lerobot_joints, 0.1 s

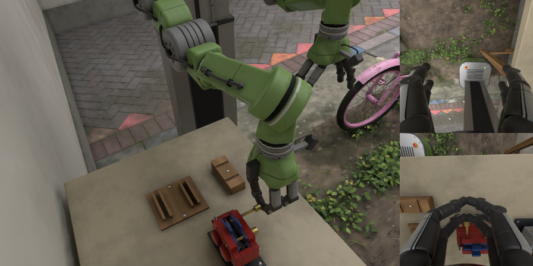R joints -6 37 17 50 133 131 134, 642 -142 80, 0 0 -100, 100 7 0, 0, tips 18 -5 146, 18 6 146, -18 6 146, -18 -5 146. L joints -11 -33 90 56 120 147 -139, 441 131 127, 0 0 -100, 0 -100 0, 126, tips 18 74 147, 18 -74 147, -18 -74 147, -18 74 147. Torso joints 773. Base. Camera 953 -360 613, -71 21 -67, 38 92 -11
{"right_j1.pos": -5.7, "right_j2.pos": 36.7, "right_j3.pos": 17.3, "right_j4.pos": 49.7, "right_j5.pos": 132.5, "right_j6.pos": 130.6, "right_j7.pos": 134.2, "right_grip.pos": 0, "right_thumb_x.pos": 18.4, "right_thumb_y.pos": -4.7, "right_thumb_z.pos": 145.9, "right_index_x.pos": 18.4, "right_index_y.pos": 6.2, "right_index_z.pos": 146.0, "right_middle_x.pos": -18.4, "right_middle_y.pos": 5.7, "right_middle_z.pos": 146.3, "right_ring_x.pos": -18.4, "right_ring_y.pos": -5.3, "right_ring_z.pos": 146.4, "left_j1.pos": -10.6, "left_j2.pos": -33.1, "left_j3.pos": 89.8, "left_j4.pos": 55.7, "left_j5.pos": 120.5, "left_j6.pos": 147.2, "left_j7.pos": -138.9, "left_grip.pos": 100, "left_thumb_x.pos": 18.4, "left_thumb_y.pos": 74.0, "left_thumb_z.pos": 146.6, "left_index_x.pos": 18.4, "left_index_y.pos": -74.1, "left_index_z.pos": 146.5, "left_middle_x.pos": -18.4, "left_middle_y.pos": -74.1, "left_middle_z.pos": 146.5, "left_ring_x.pos": -18.4, "left_ring_y.pos": 74.1, "left_ring_z.pos": 146.5, "t1.pos": 773.5, "forward.pos": 0.0, "left.pos": 0.0, "turn_left.pos": 0.0}

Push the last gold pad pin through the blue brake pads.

{"right_j1.pos": -4.5, "right_j2.pos": 36.6, "right_j3.pos": 17.5, "right_j4.pos": 49.7, "right_j5.pos": 132.5, "right_j6.pos": 130.6, "right_j7.pos": 133.1, "right_grip.pos": 0, "right_thumb_x.pos": 18.4, "right_thumb_y.pos": -2.4, "right_thumb_z.pos": 145.0, "right_index_x.pos": 18.4, "right_index_y.pos": 2.5, "right_index_z.pos": 144.2, "right_middle_x.pos": -18.4, "right_middle_y.pos": 0.3, "right_middle_z.pos": 144.4, "right_ring_x.pos": -18.4, "right_ring_y.pos": 0.5, "right_ring_z.pos": 144.6, "left_j1.pos": -10.8, "left_j2.pos": -33.1, "left_j3.pos": 89.8, "left_j4.pos": 55.7, "left_j5.pos": 120.4, "left_j6.pos": 147.2, "left_j7.pos": -138.8, "left_grip.pos": 100, "left_thumb_x.pos": 18.4, "left_thumb_y.pos": 74.0, "left_thumb_z.pos": 146.6, "left_index_x.pos": 18.4, "left_index_y.pos": -74.1, "left_index_z.pos": 146.5, "left_middle_x.pos": -18.4, "left_middle_y.pos": -74.1, "left_middle_z.pos": 146.5, "left_ring_x.pos": -18.4, "left_ring_y.pos": 74.1, "left_ring_z.pos": 146.5, "t1.pos": 773.5, "forward.pos": 0.0, "left.pos": 0.1, "turn_left.pos": 0.0}
